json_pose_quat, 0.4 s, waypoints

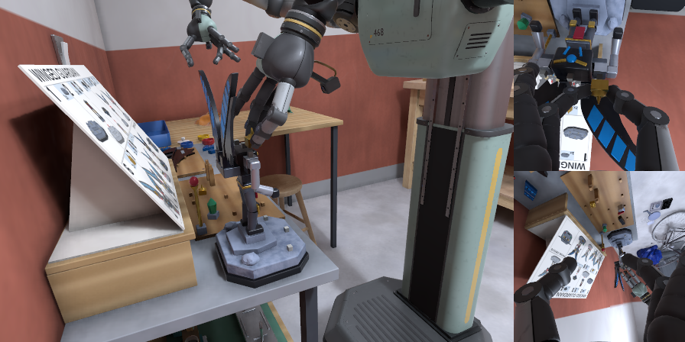R 522 -352 345, 18 56 -81, -95 33 1, 56, tips 0 -38 145, 23 101 131, 0 36 147, -23 101 131. L 560 191 235, 50 -6 -87, 5 100 -4, 15, tips 0 17 144, 23 -78 146, 0 -16 146, -23 -88 140. Base. Camera 706 629 345, -29 -89 -34, -94 34 -8
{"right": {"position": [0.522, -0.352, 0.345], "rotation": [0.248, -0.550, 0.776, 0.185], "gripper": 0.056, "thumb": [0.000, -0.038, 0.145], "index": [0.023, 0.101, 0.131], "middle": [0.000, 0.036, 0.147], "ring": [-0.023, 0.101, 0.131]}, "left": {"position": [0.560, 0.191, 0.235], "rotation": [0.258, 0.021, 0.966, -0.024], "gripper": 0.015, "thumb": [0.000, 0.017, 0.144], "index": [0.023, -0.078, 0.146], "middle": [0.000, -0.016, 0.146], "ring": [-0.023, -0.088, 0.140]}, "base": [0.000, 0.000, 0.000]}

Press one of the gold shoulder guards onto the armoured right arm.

{"right": {"gripper": 0.057, "index": [0.023, 0.103, 0.129], "middle": [0.000, 0.036, 0.146], "ring": [-0.023, 0.102, 0.129]}, "left": {"position": [0.565, 0.190, 0.229], "rotation": [0.254, 0.026, 0.967, -0.022], "gripper": 0.000, "thumb": [0.000, 0.001, 0.137], "index": [0.023, -0.077, 0.145], "middle": [0.000, 0.011, 0.133], "ring": [-0.023, -0.089, 0.140]}}
